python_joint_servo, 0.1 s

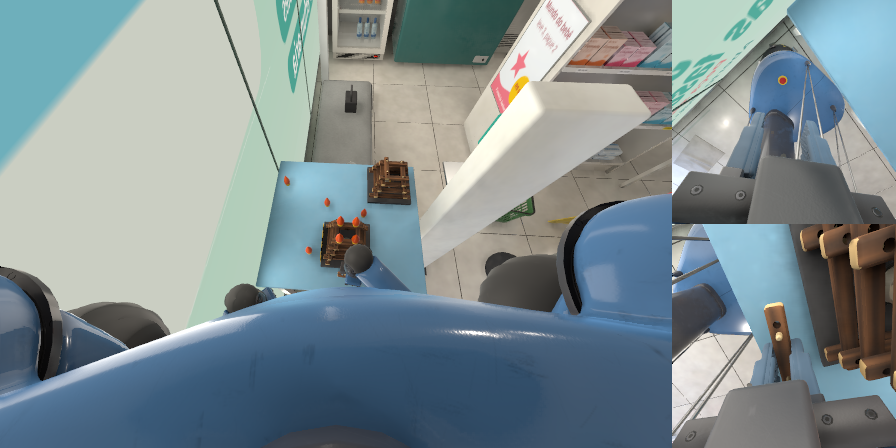R joints -39 -23 123 0 -99 -35, 245 -83 65, 0 0 -100, 96 -28 0, 17. L joints -8 -44 136 0 -92 38, 171 204 84, 0 0 -100, 50 -86 0, 42. Torso joints 756. Base. Camera 90 -6 860, 41 -5 -91, -11 -99 0
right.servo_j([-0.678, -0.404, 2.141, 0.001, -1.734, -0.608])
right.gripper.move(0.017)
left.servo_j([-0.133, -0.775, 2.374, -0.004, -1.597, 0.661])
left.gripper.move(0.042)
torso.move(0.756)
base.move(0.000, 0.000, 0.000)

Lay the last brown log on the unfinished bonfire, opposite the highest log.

right.servo_j([-0.548, -0.434, 2.305, -0.001, -1.864, -0.646])
right.gripper.move(0.000)
